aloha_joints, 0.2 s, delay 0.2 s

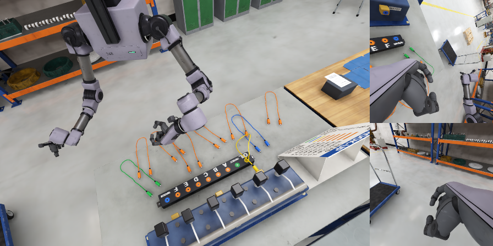R joints 11 9 78 -34 -90 141, 466 -485 35, 43 -29 -85, -65 -75 -7, 13, tips 16 27 108, 23 65 109, 5 44 74, -11 40 66, -27 38 60. L joints 20 32 108 92 -100 69, 455 200 273, -48 -86 -18, -68 23 70, 12, tips 15 -27 108, 23 -66 109, 5 -43 74, -11 -40 66, -27 -37 59. Torso joints 500. Base. Camera 876 470 893, -59 -17 -79, -10 99 -13
[0.347, 0.554, 1.887, 1.598, -1.745, 1.200, 0.13, 0.015, -0.027, 0.108, 0.023, -0.066, 0.109, 0.005, -0.043, 0.074, -0.011, -0.040, 0.066, -0.027, -0.037, 0.059, 0.189, 0.163, 1.356, -0.600, -1.578, 2.464, 0.13, 0.016, 0.027, 0.108, 0.023, 0.065, 0.109, 0.005, 0.044, 0.074, -0.011, 0.040, 0.066, -0.027, 0.038, 0.060, 0.500, 0.000, 0.000, 0.000]

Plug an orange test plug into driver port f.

[0.346, 0.555, 1.888, 1.598, -1.745, 1.201, 0.13, 0.016, -0.028, 0.108, 0.022, -0.066, 0.109, 0.005, -0.043, 0.073, -0.011, -0.040, 0.065, -0.027, -0.037, 0.060, 0.187, 0.163, 1.358, -0.599, -1.578, 2.464, 0.13, 0.016, 0.027, 0.108, 0.023, 0.066, 0.110, 0.005, 0.044, 0.075, -0.011, 0.040, 0.065, -0.027, 0.038, 0.059, 0.500, -0.028, 0.026, 0.193]
